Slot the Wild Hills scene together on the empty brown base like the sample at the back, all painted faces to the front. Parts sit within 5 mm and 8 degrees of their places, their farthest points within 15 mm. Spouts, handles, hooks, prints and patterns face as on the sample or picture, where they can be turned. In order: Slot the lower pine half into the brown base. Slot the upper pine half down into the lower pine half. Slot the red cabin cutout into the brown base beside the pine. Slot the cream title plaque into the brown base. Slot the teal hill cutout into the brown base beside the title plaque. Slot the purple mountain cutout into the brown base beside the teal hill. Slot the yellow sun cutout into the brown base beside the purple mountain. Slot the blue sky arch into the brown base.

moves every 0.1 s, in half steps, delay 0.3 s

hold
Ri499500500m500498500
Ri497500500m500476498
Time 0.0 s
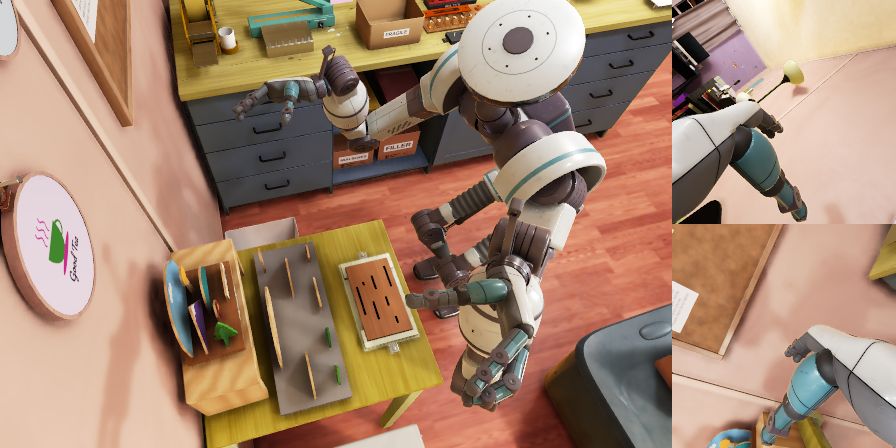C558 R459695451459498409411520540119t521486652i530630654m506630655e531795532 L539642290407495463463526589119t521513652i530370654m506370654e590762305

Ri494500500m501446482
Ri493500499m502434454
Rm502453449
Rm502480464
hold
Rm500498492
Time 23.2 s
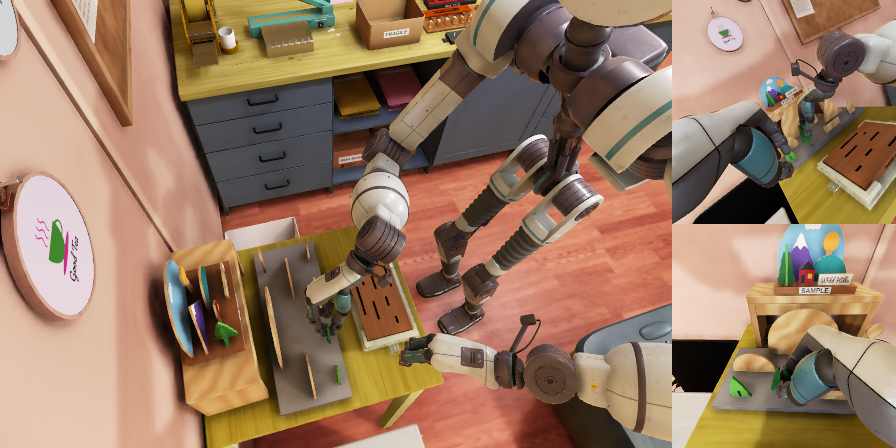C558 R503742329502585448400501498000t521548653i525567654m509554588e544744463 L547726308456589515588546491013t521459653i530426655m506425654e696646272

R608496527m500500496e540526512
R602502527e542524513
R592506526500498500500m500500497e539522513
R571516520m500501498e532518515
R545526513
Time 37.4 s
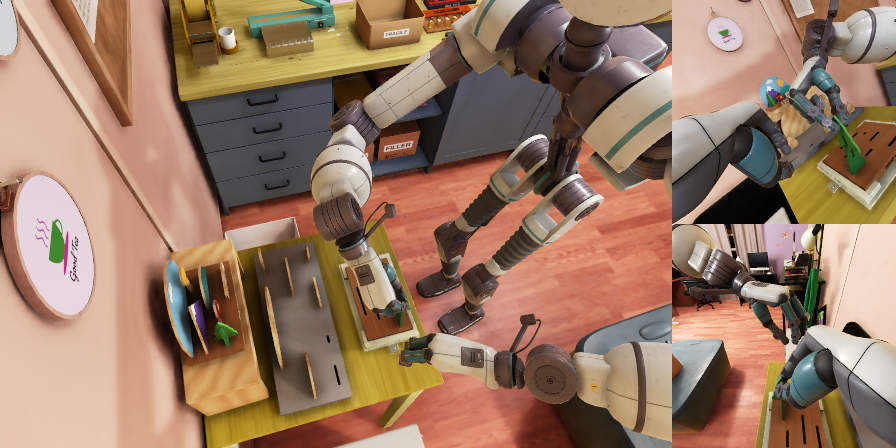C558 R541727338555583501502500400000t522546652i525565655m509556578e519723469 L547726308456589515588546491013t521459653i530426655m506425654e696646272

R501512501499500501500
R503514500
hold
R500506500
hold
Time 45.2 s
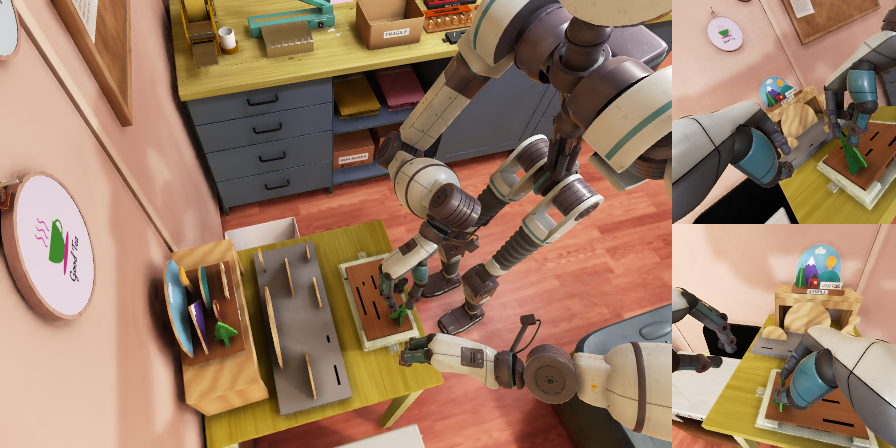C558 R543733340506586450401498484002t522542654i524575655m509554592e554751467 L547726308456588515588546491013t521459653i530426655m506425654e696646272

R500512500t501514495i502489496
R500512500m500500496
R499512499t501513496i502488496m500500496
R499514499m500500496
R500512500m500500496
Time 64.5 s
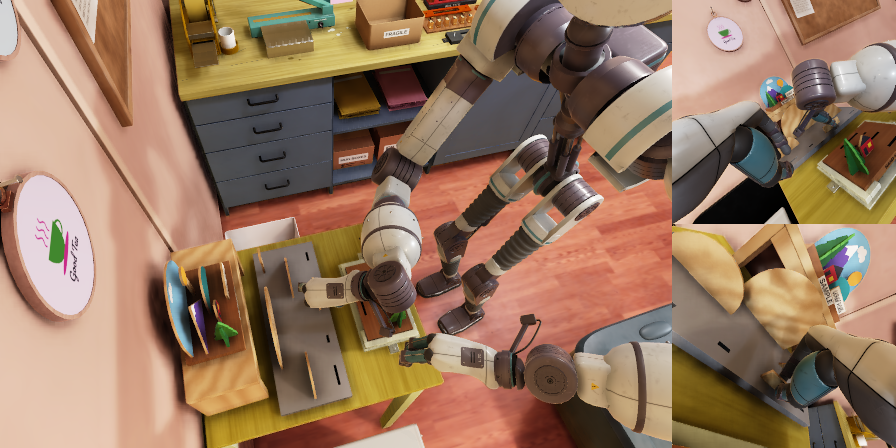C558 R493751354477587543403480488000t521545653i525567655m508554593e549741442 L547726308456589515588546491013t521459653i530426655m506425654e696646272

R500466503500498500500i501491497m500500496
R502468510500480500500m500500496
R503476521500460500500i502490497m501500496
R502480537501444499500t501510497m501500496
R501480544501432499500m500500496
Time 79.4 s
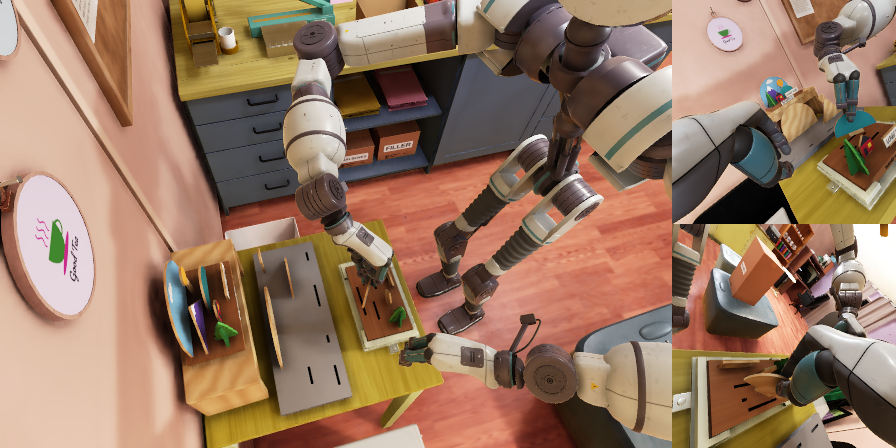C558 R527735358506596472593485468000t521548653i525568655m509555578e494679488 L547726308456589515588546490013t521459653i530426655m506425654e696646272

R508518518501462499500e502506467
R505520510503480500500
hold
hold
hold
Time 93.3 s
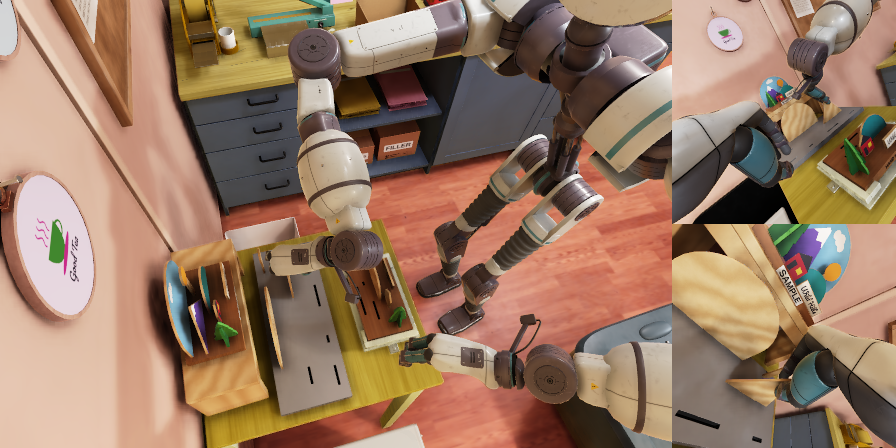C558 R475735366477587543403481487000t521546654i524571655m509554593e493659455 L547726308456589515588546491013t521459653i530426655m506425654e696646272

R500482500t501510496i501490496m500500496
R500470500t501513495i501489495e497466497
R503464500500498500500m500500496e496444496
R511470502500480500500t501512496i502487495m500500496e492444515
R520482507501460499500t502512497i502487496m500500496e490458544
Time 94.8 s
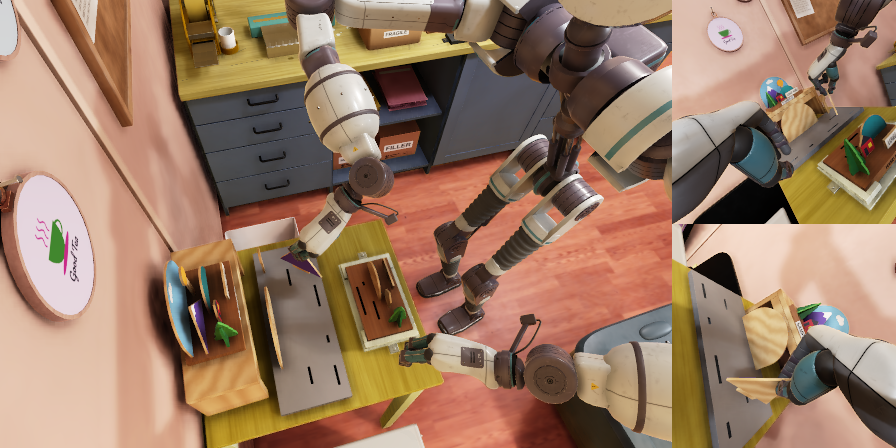C558 R486724369451587506456481412000t521548653i525568655m509555580e490638494 L547726308456588515588546490013t521459653i530426655m506425654e696646272

R547504480500424497500e509460526
R547504475500426497500e505444494
R549504469500426497500e503430460
R552506463500424497500e503422430
R553506459500424497500e505424408
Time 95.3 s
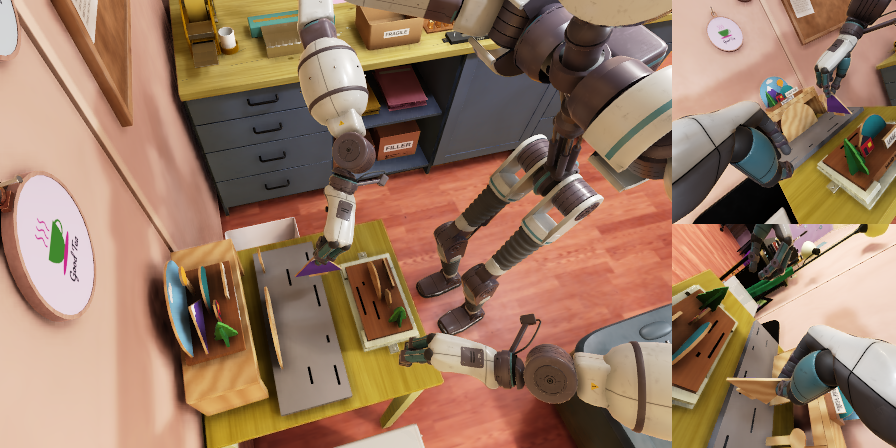C558 R499724364457587475519482404000t521548653i525568655m509555579e492629502 L547726308456588515588546491013t521459653i530426655m506425654e696646272

R553508456500426497500e505438392
R554514460504424498500e508452381
R553508459501424499500e510468378
R552506460501426499500e513484377
R550506462501426499500e511506389
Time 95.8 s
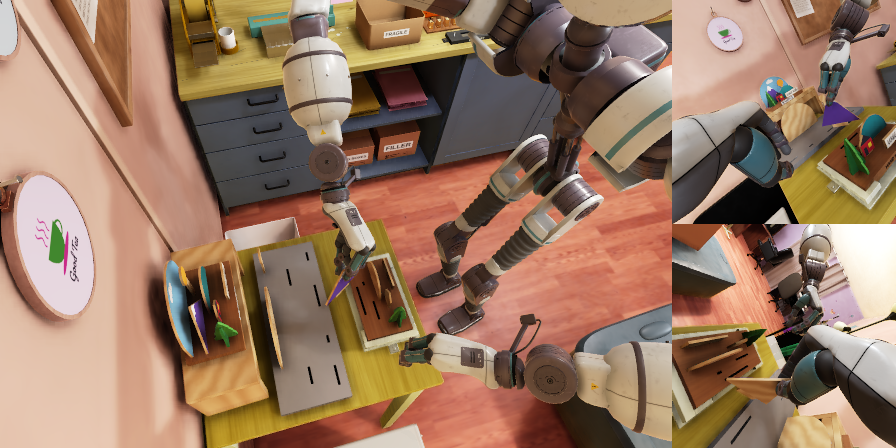C558 R514726354482587454574481436000t521548653i525568655m509555579e493613480 L547726308456589515589546491013t521459653i530426655m506425654e696646272

R546500469500430500500e504532415
R540504482501436499500e499548435
R525506493500452500500e496548459
R513512501500468500500e496544475
R506514503500484500500e495532490
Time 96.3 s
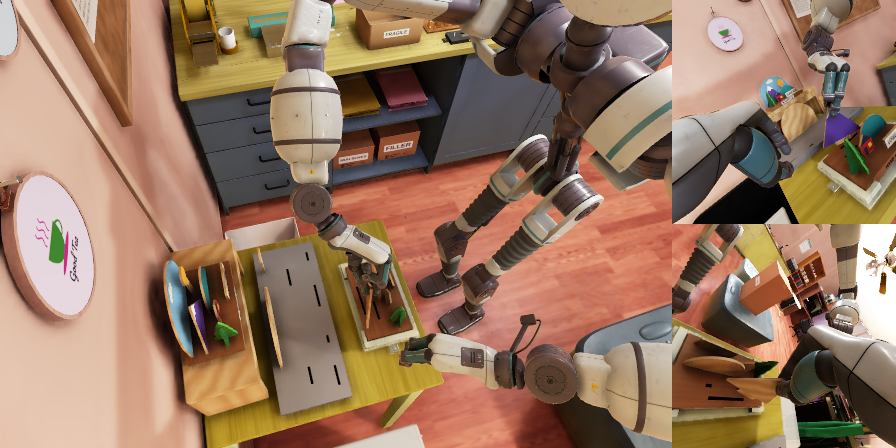C558 R528727346514587452598481493000t521548653i525568655m509555579e495616456 L547726308456589515589546491013t521459653i530426655m506425654e696646272

R501504499501494501500e498512496
Re500504497
R501498499
hold
hold
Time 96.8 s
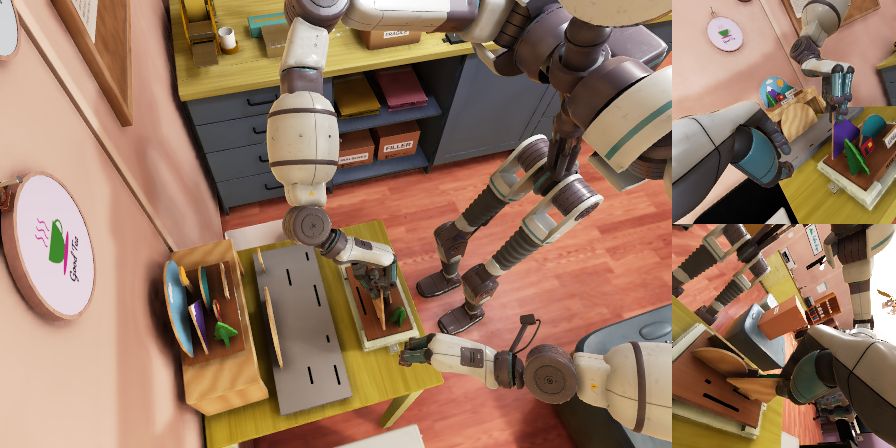C558 R531729346523587456597481513000t521548653i525568655m509555579e494623453 L547726308456589515588546490013t521459653i530426655m506425654e696646272

hold
hold
hold
hold
hold
R500502500
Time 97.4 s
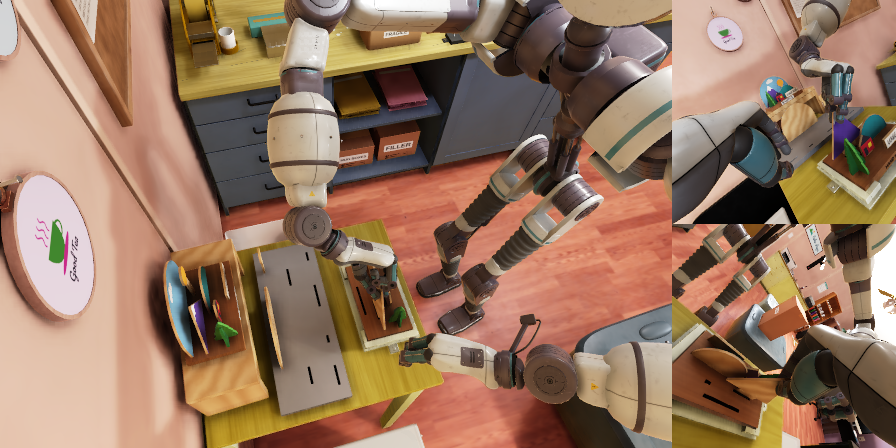C558 R531729345523587457597481513000t521548653i525568655m509555579e494622453 L547726308456588515588546491013t521459653i530426655m506425654e696646272

R500506500
R500508500501502499500
R500508500
R500508500
R500508500
R500510500
R500510500
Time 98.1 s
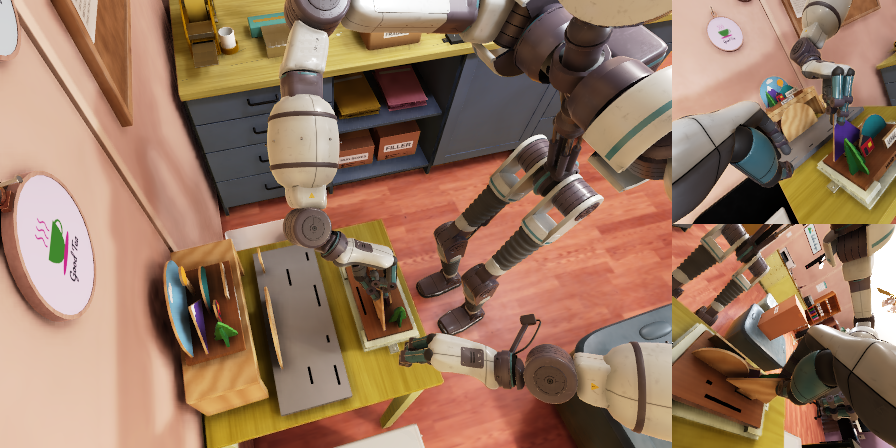C558 R531731345523587457597480512000t521548653i525568655m509555579e494624453 L547726308456589515588546491013t521459653i530426655m506425654e696646272

R500510500
hold
hold
hold
hold
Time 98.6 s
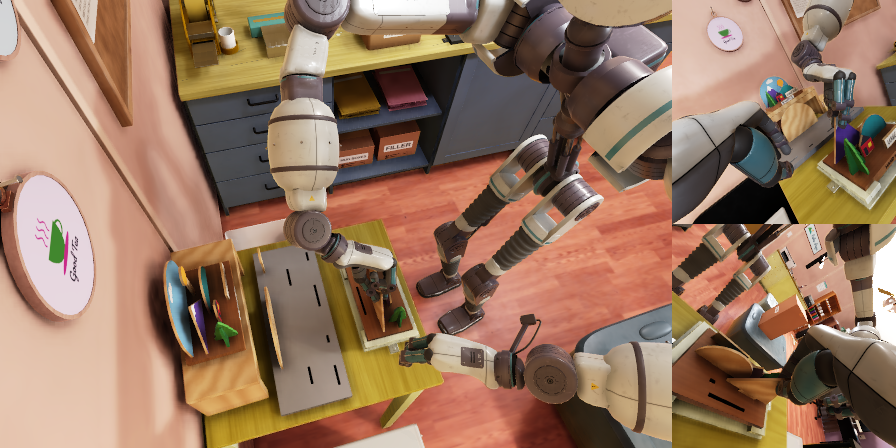C558 R531733345523587457597480512000t521548653i525568655m509555579e494625453 L547726308456589515588546491013t521459653i530426655m506425654e696646272

R500504500
R499508501
R499510501
R499510499
R499510499500500497500
R500508500
R499508501
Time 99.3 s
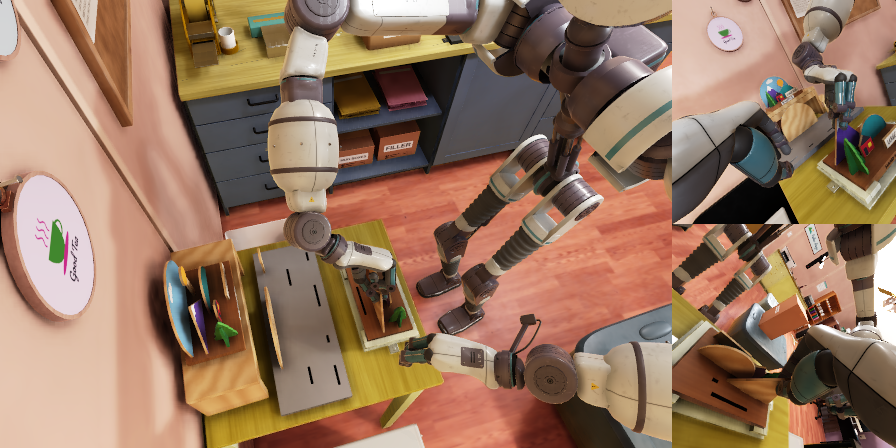C558 R531734346523587457597480512000t521548653i525568655m509555579e493627453 L547726308456589515588546491013t521459653i530426655m506425654e696646272

Rt504512496m500501499
hold
hold
R500500500
hold
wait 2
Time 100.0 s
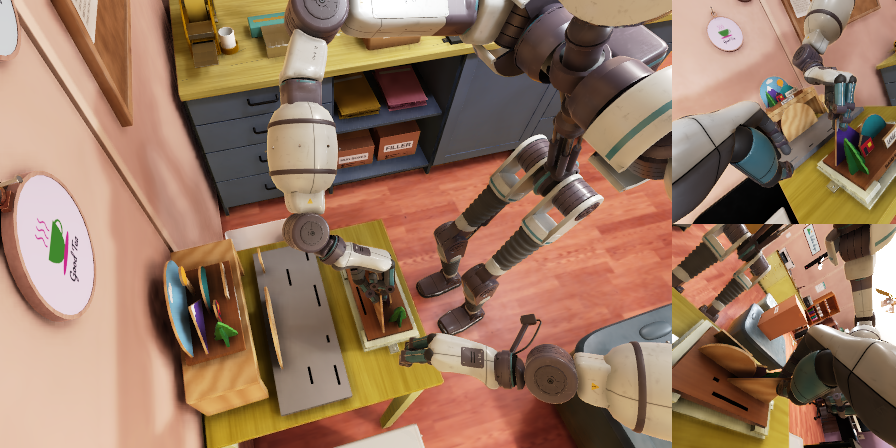C558 R530735346524587457597479512000t521549653i524568655m509556578e493628453 L547726308456589515588546491013t521459653i530426655m506425654e696646272

R500500500
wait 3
Rt503508498i502491497
R500504500t501502499i501497499
R501506499t500499500i500501500
hold
Rt500499500i499501500
R500502500t500499500
Rt500497500i499503500
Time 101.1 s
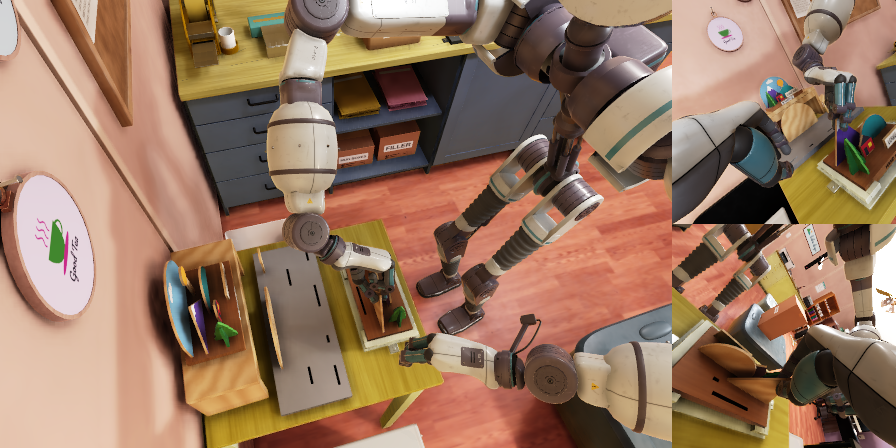C558 R531735346524587457597479512000t521547653i525569656m509556578e493628453 L547726308456588515588546491013t521459653i530426655m506425654e696646272

Rt501492500i499507499m500500502
Rt501492500i499508499m500498508
Rt500495500i499505500m500499506
Ri500502500m500499508
Rm500501505
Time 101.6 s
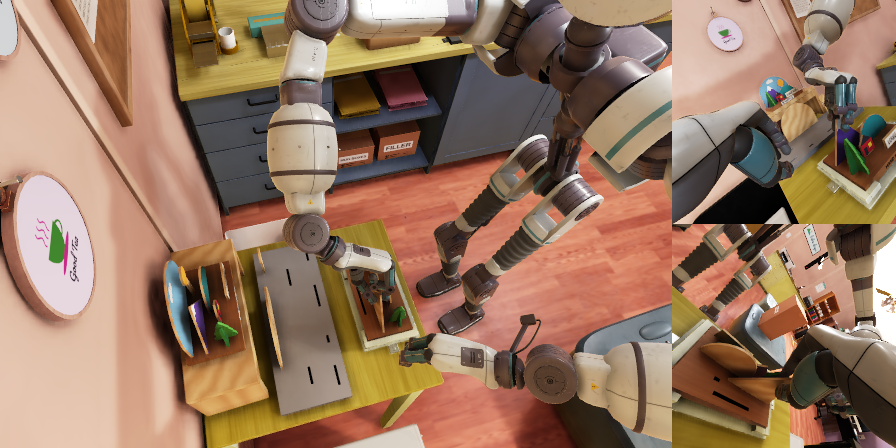C558 R531735346524587457597479512005t521540653i524576655m509555581e493628453 L547726308456588515588546491013t521459653i530426655m506425654e696646272

hold
Rm500500503
R500498500m500500502
Rm500500502
R500492500m500500502
R499474504
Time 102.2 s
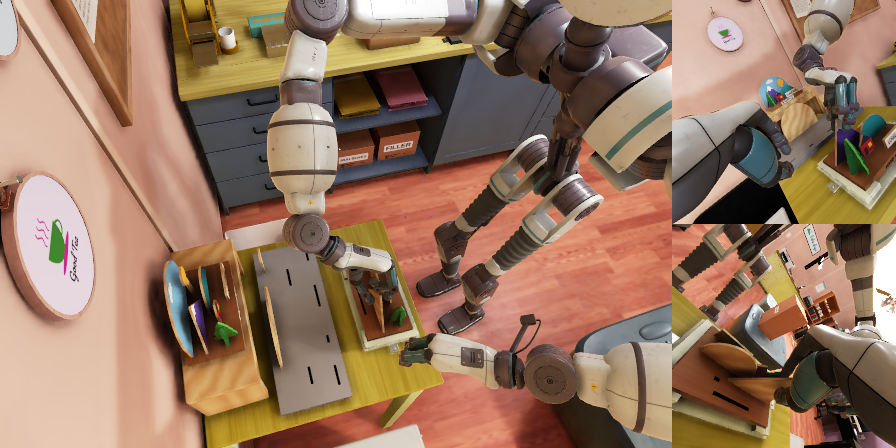C558 R531735346524587457597479512007t521538653i524578655m509555591e493628453 L547726308456588515588546491013t521459653i530426655m506425654e696646272

R499458507500508500500
R506464500500532500500
R512482489499554499500
R512498484499568499500t501500500
R505504486497576500500
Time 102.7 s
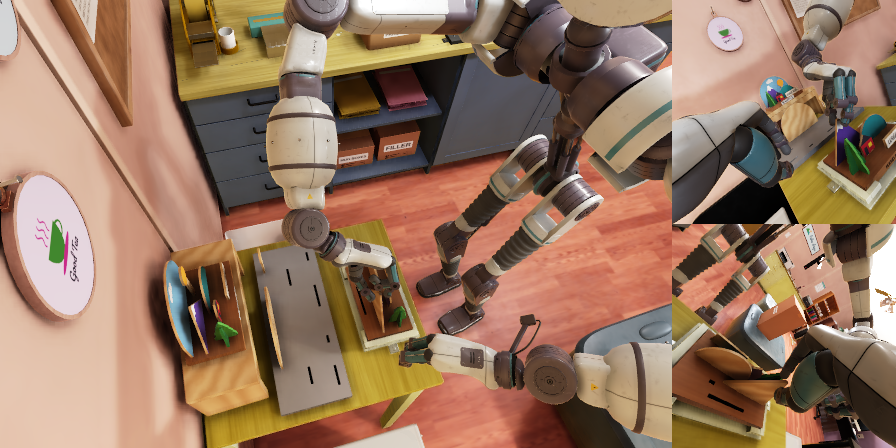C558 R530729346522587456598479508007t521538653i524578655m509555593e493623458 L547726308456588515588546491013t521459653i530426655m506425654e696646272

R491504492497578500500
R475502501496578499500
R458500511496578499500
R446500519497578500500
R436498521496578502500
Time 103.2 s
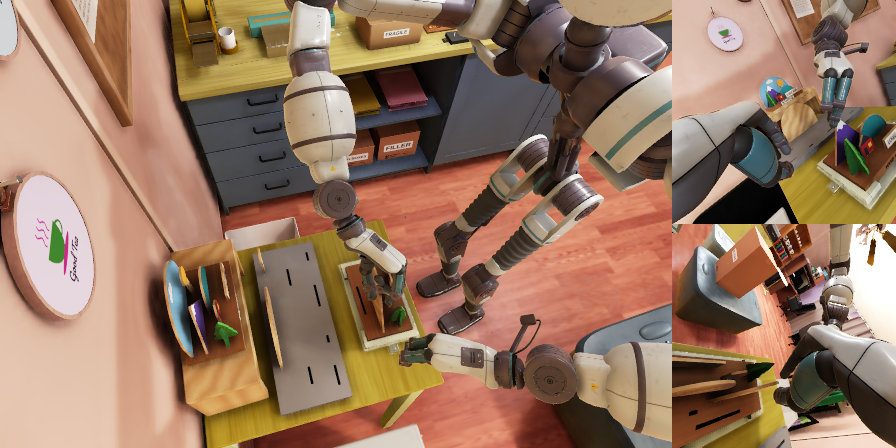C558 R530729342492587451583479449007t522538653i524578655m509555593e491621472 L547726308456588515588546491013t521459653i530426655m506425654e696646272

R430498524496578502500
R424498528497578500500
R418496529499578501500
R415496529497578503500e496534499
R414496527497578503500e496528483
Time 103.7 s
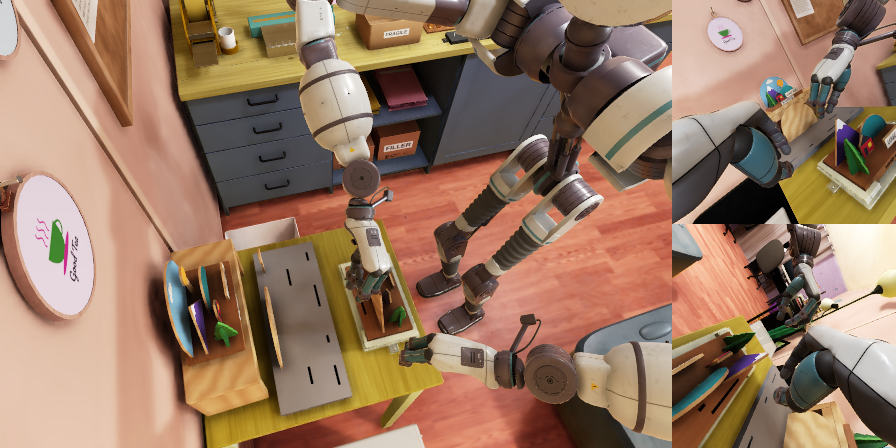C558 R513728348462586466531477408007t522538653i524578655m509555593e490630484 L547726308456588515588546491013t521459653i530426655m506425654e696646272

R414496527497578503500e497524468
R414494527499578501500e499520456
R414494527500578503500e499520448
R416490524500578503500e501518439
R422494524499578501500e502522435
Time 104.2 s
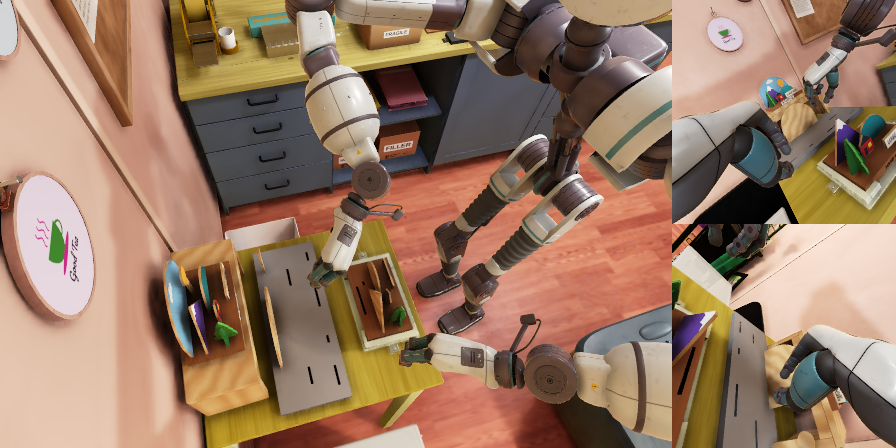C558 R490727357449586496466475409007t522538653i524578655m509555593e489637480 L547726308456589515588546490013t521459653i530426655m506425654e696646272

R425486521499578501500e505520432
R437484519500576503500e507522429
R451482515500572503500e509522430
R465488509500560503500e509520439
R476494506501544501500
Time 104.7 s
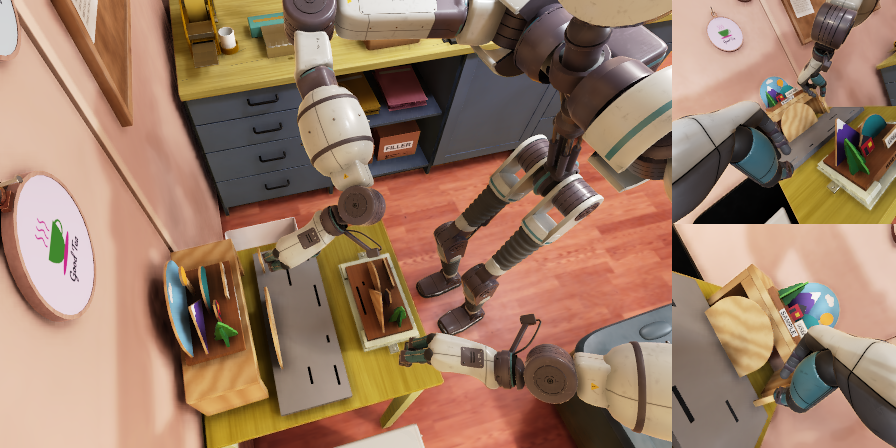C558 R470724364458587528416475452007t522538653i524578655m509555593e490642466 L547726308456589515588546490013t521459653i530426655m506425654e696646272

R489500503501524501500
R496500502
hold
hold
hold
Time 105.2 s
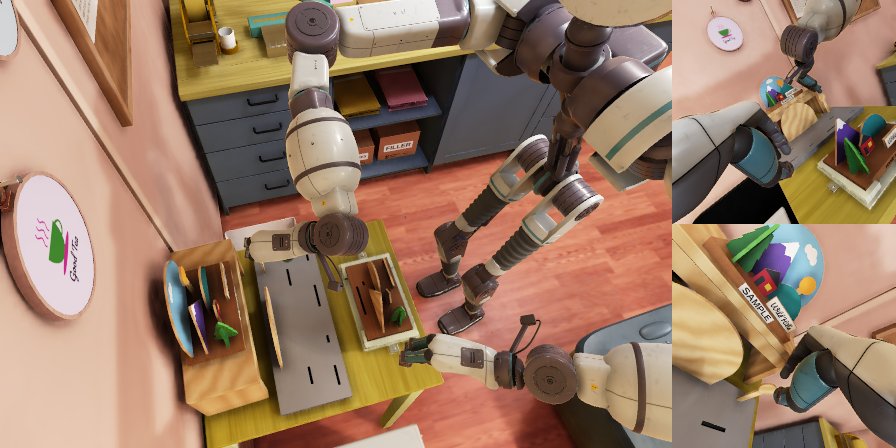C558 R464722367472587541404474488007t522538653i524578655m509555593e491646457 L547726308456589515588546491013t521459653i530426655m506425654e696646272

hold
hold
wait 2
R487512502
R476524506
R475540513
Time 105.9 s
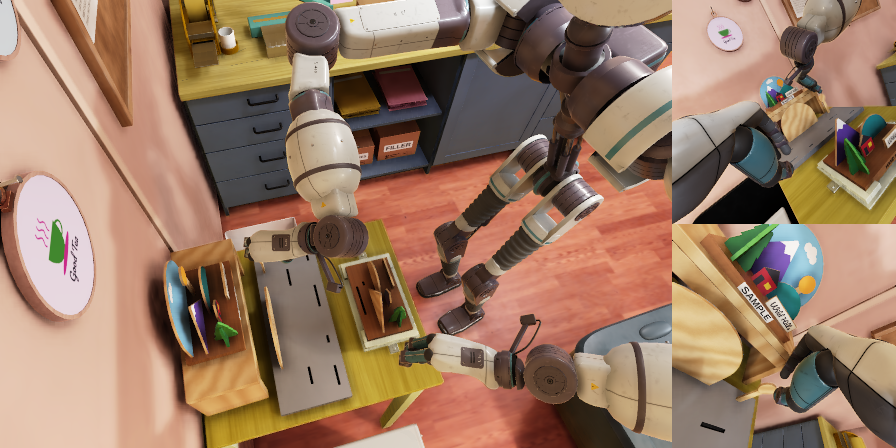C558 R464722367471586542404474488007t522538653i524578655m509555593e491646457 L547726308456589515588546491013t521459653i530426655m506425654e696646272

R482548517
R491546516e499518510
R496532513
R500514506
R501508501
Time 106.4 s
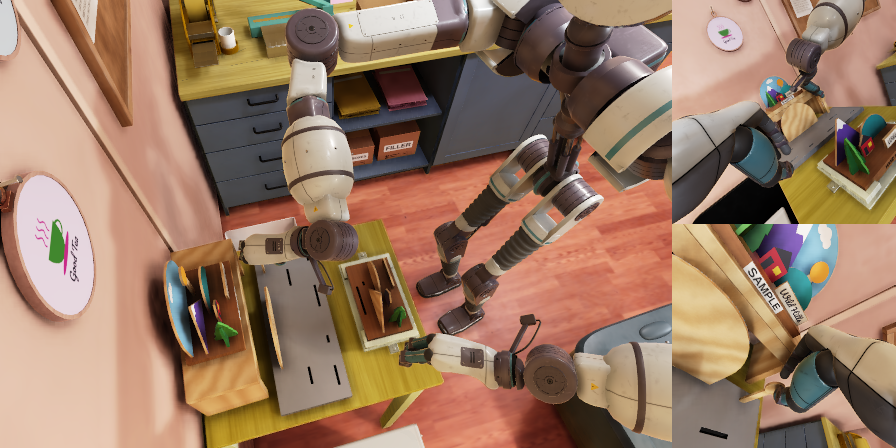C558 R459732370472586542404474488007t522538653i524578655m509555593e491651459 L547726308456589515589546491013t521459653i530426655m506425654e696646272

hold
hold
Rt500502500i500499500
Rt500505500i501495500
hold
Rt499505500i500495500
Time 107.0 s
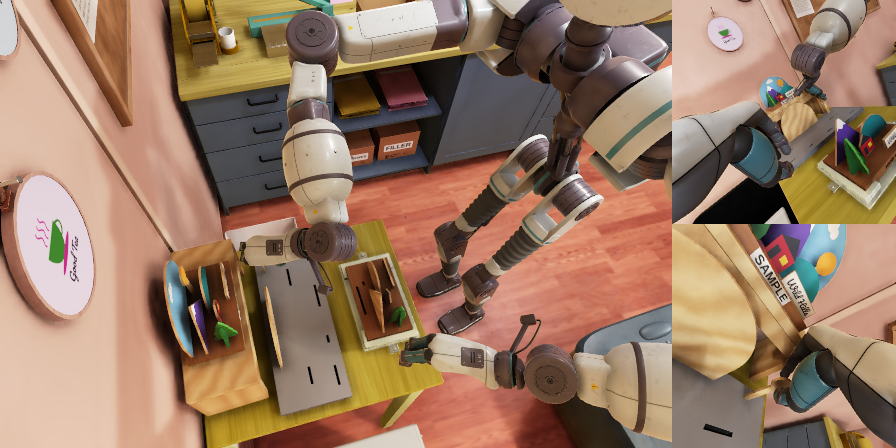C558 R459734371471586542404474488007t522539653i524577655m509555593e491652459 L547726308456589515588546491013t521459653i530426655m506425654e696646272

Rt500505500i500495500
Rt500505500i500495500
Rt500505500i501495500
Rt500501500i500498500
Rt501504498i501495498m500499499
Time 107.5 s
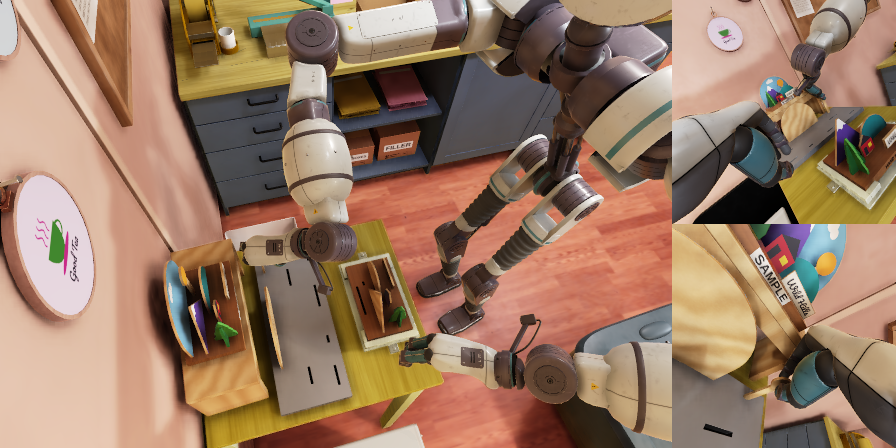C558 R459734371471586542404474488000t522546653i524570655m509555593e491652459 L547726308456589515588546491013t521459653i530426655m506425654e696646272

Rt501509496i501491496m500499496
R500498500t501512496i502489496
R500492500m500500496
R500482500m500500496
R500470500m500500496
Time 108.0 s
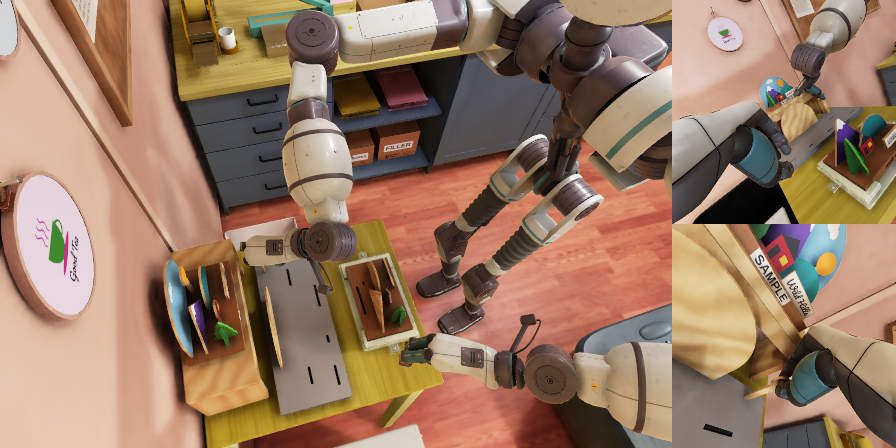C558 R459734371471586542404474488000t522548653i525568655m509554590e491652459 L547726308456589515588546491013t521459653i530426655m506425654e696646272

R500462503500496500500m500500496
R509464511500480500500e494464537
R518466522501460499500m500500496e490454569
R527466532503444500500e490448601
R531464541503434500500m500500497e496448625
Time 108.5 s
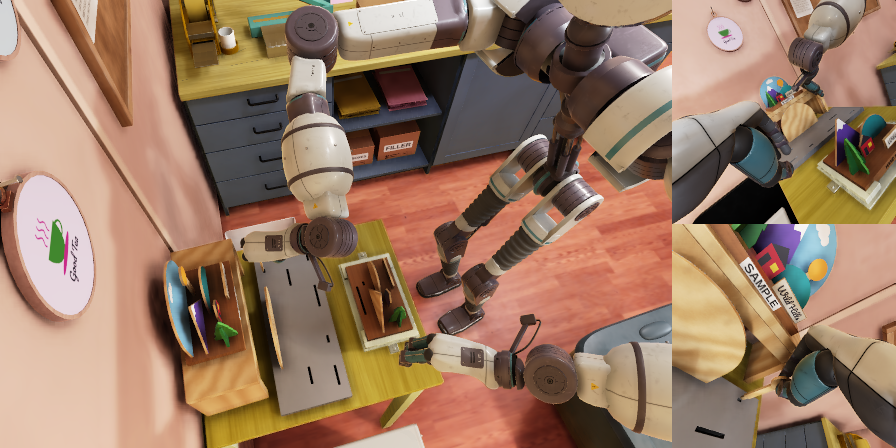C558 R459727371470586541405474486000t521548653i525568655m509554584e490647463 L547726308456588515588546491013t521459653i530426655m506425654e696646272

R532460542501428499500m500501498e505446641
R533462541501426499500e514454649
R536468538501426499500e523462652
R537472533501426499500e531470643
R541478526501424499500e536476631
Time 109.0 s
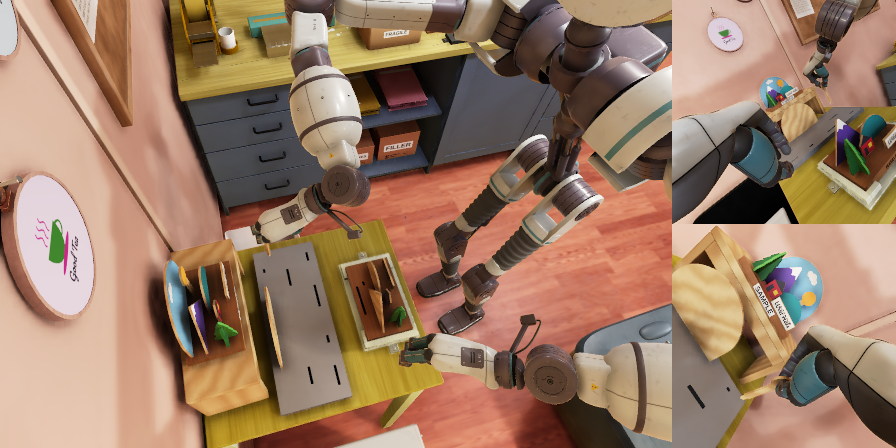C558 R466718379452585522426475438000t521548653i525568655m509555580e490634493 L547726308456588515588546491013t521459653i530426655m506425654e696646272

R545486519501424499500e537476611
R547494510500426497500e534474585
R551500503500426497500e527466557
R555512496503424497500e517454520
R557516487503424497500e508436483
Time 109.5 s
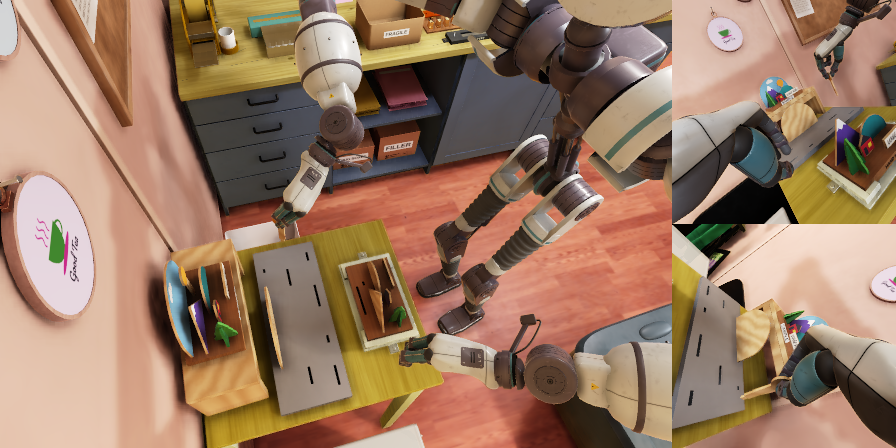C558 R476712384448585489481476405000t521548653i525568655m509555579e498626523 L547726308456588515588546491013t521459653i530426655m506425654e696646272

R558516477501426499500
R564526471501426499500
R569538468503426497500
R570536464504426498500
R570538461504426498500e479484379
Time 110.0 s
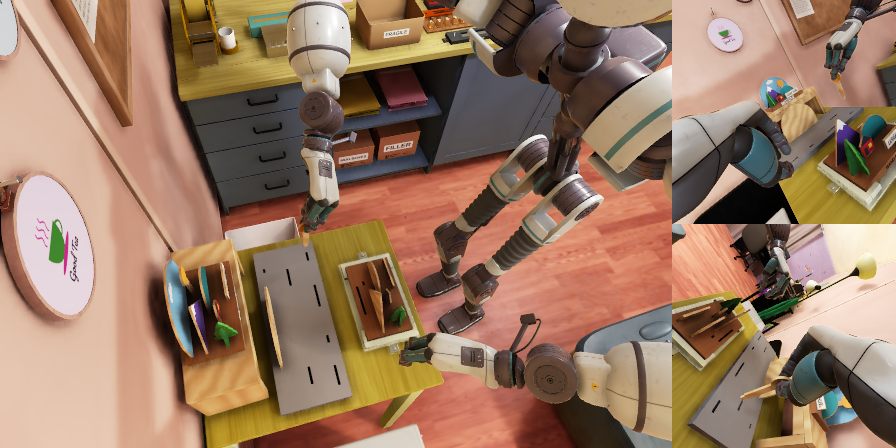C558 R492715380465585461543478413000t521548653i525568655m509555579e500613518 L547726308456588515588546490013t521459653i530426655m506425654e696646272

R570538458504424498500e476516389
R569538459504424498500e473548398
R564532461504426498500e475564405
R553518464503430500500e480566418
R541508472503436500500e487554424
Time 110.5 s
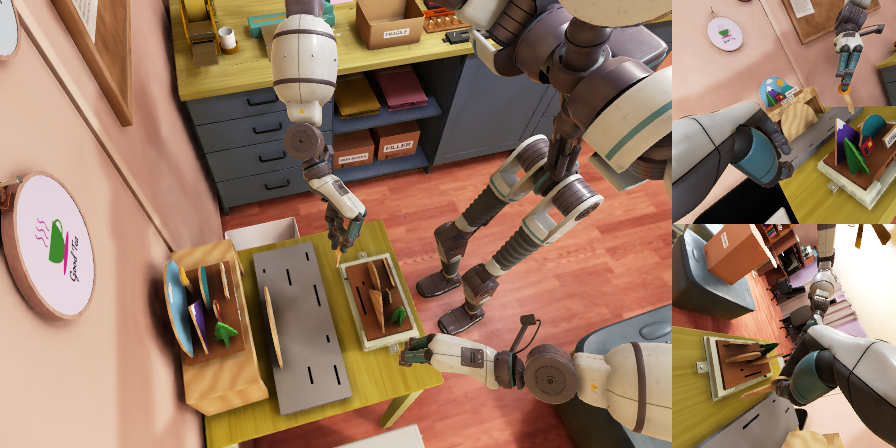C558 R512724370496586449588479458000t521548653i525568655m509555579e494612491 L547726308456589515589546491013t521459653i530426655m506425654e696646272

R523502483503452500500e495532437
R509500492501468501500
R501502499501482501500t502510497m500501499
hold
hold
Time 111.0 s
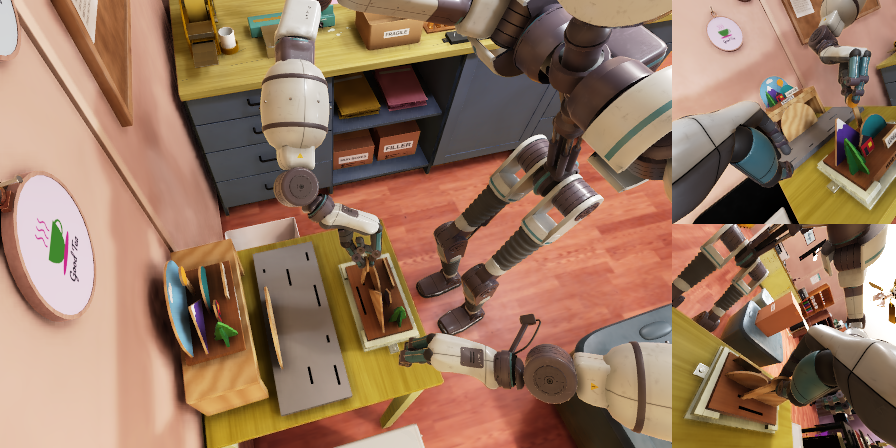C558 R524727364522587455597479508000t521548653i525568655m509555579e491623474 L547726308456589515588546491013t521459653i530426655m506425654e696646272

hold
hold
hold
hold
hold
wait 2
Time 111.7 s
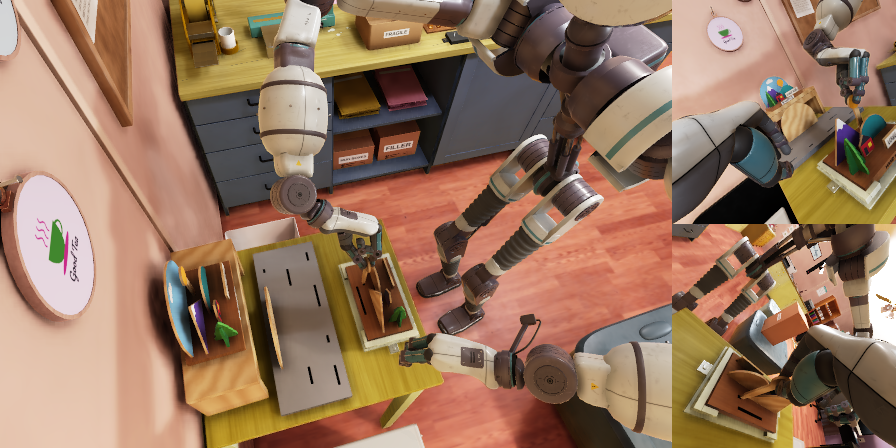C558 R524727364524587457597480513000t522548653i525568655m509556579e491623472 L547726308456589515588546491013t521459653i530426655m506425654e696646272

hold
R500502500500500497500
R497504500501500493500
R494508500502502491500
R496508499
R500510500500500497500
R500510500
R500510500
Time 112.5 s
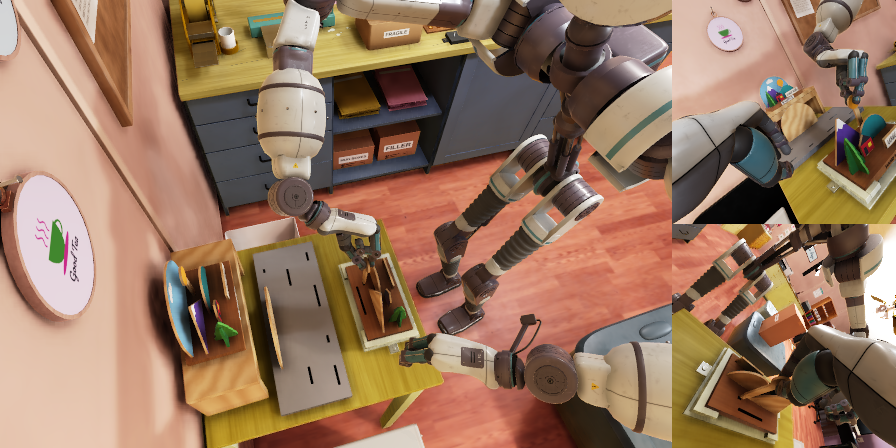C558 R523728364527586458596475512000t522548653i525568655m509556579e491626472 L547726308456589515588546491013t521459653i530426655m506425654e696646272

R500510500
R500512500
R500498500
hold
hold
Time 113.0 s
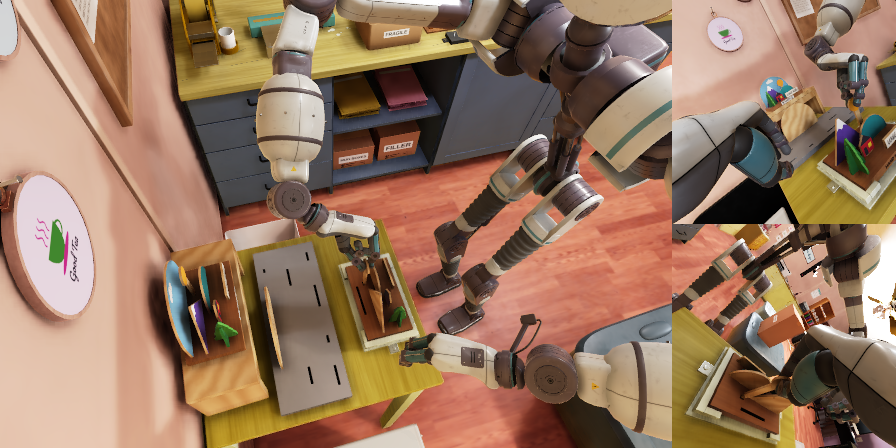C558 R523730364528586457596475513000t521549653i525568655m509556579e490628472 L547726308456588515588546491013t521459653i530426655m506425654e696646272

hold
hold
hold
R500498500
R500496500t504509497
R500496500
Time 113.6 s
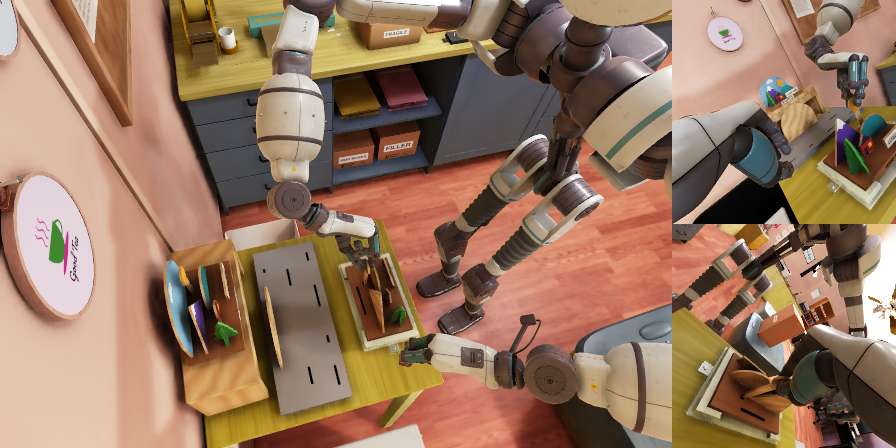C558 R523730364528586457596475513000t521549653i525568655m509556579e490627472 L547726308456588515588546491013t521459653i530426655m506425654e696646272

hold
hold
hold
hold
hold
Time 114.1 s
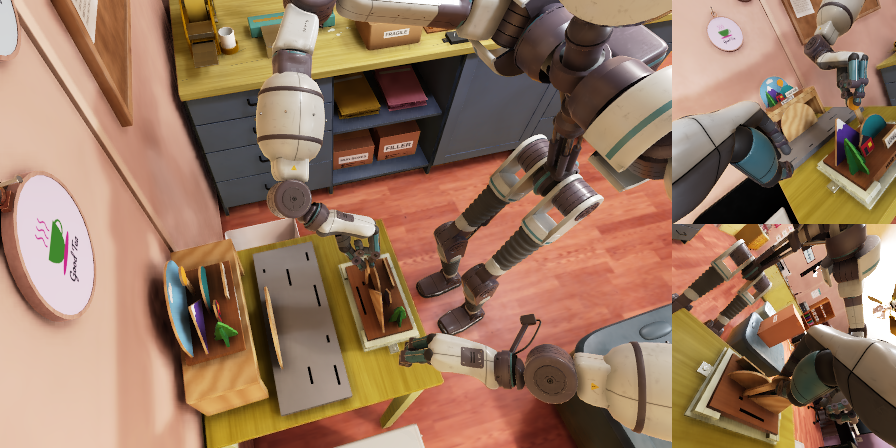C558 R523729364528586457596475513000t522548653i525568655m509556579e491627472 L547726308456589515588546491013t521459653i530426655m506425654e696646272

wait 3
R500500500500498503500
R500500500498496509500
R501500499498496511500
R501500499499498510500
R500502500
R499506501
R499510501
R500512500
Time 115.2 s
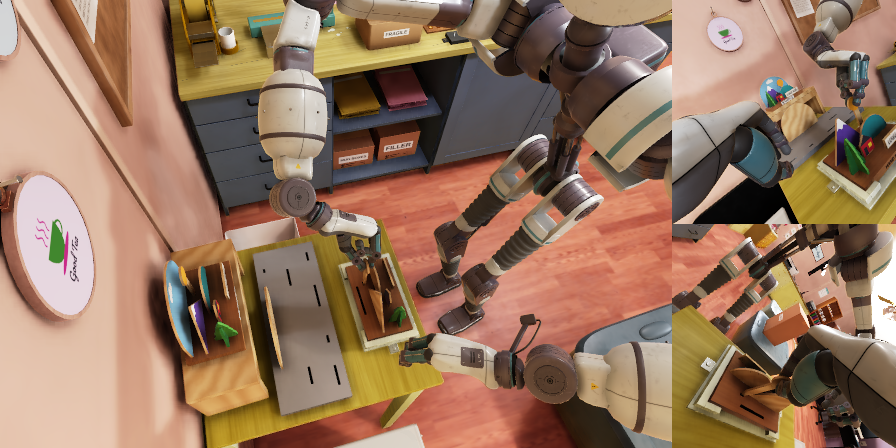C558 R523729363523587457597482515000t522548653i525568655m509556579e491624471 L547726308456588515588546491013t521459653i530426655m506425654e696646272

R500510500
hold
hold
hold
R501502501
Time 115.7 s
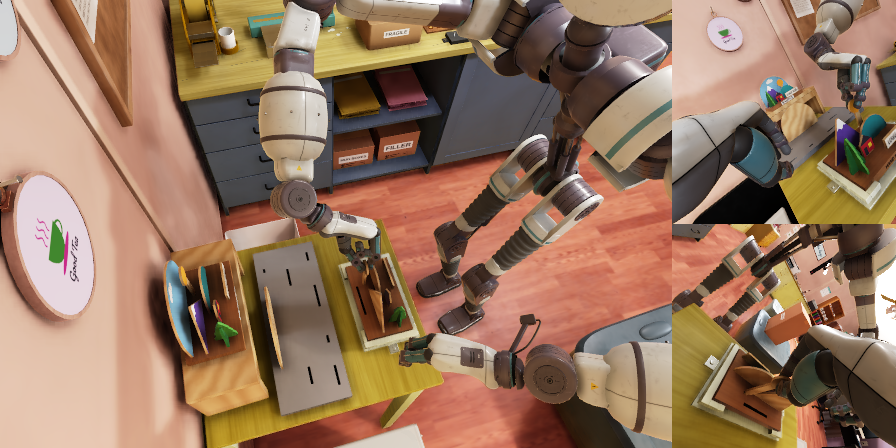C558 R523731364523587457597482515000t522548653i525568655m509556579e491625471 L547726308456588515588546491013t521459653i530426655m506425654e696646272

R501506501
R500512500
R500512500
R500510500499500501500
hold
hold
